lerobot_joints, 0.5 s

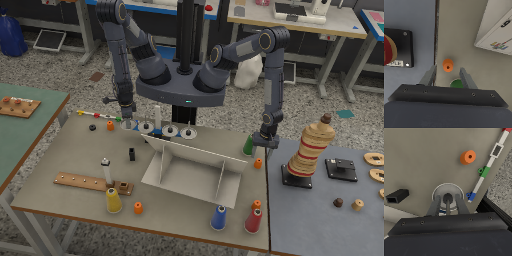R joints -11 40 -21 132 -41 10 -76, 321 -219 86, 0 0 -100, -93 -37 0, 36. L joints 23 39 -20 107 4 17 -42, 396 432 69, 13 0 -99, 0 -100 0, 60. Torso joints 569. Base. Camera 1326 177 1099, -71 -6 -70, -14 99 6
{"right_j1.pos": -11.1, "right_j2.pos": 40.3, "right_j3.pos": -21.1, "right_j4.pos": 132.1, "right_j5.pos": -41.0, "right_j6.pos": 10.2, "right_j7.pos": -76.1, "right_grip.pos": 33, "left_j1.pos": 23.3, "left_j2.pos": 39.2, "left_j3.pos": -19.6, "left_j4.pos": 106.8, "left_j5.pos": 4.4, "left_j6.pos": 17.1, "left_j7.pos": -42.4, "left_grip.pos": 54, "t1.pos": 569.3, "forward.pos": 0.0, "left.pos": 0.0, "turn_left.pos": 0.0}

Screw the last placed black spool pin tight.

{"right_j1.pos": -0.9, "right_j2.pos": 38.5, "right_j3.pos": -9.4, "right_j4.pos": 132.2, "right_j5.pos": -63.7, "right_j6.pos": 16.0, "right_j7.pos": -115.5, "right_grip.pos": 33, "left_j1.pos": 23.3, "left_j2.pos": 39.2, "left_j3.pos": -19.7, "left_j4.pos": 106.9, "left_j5.pos": 4.4, "left_j6.pos": 17.1, "left_j7.pos": -42.4, "left_grip.pos": 54, "t1.pos": 568.9, "forward.pos": 0.2, "left.pos": 0.2, "turn_left.pos": 0.0}
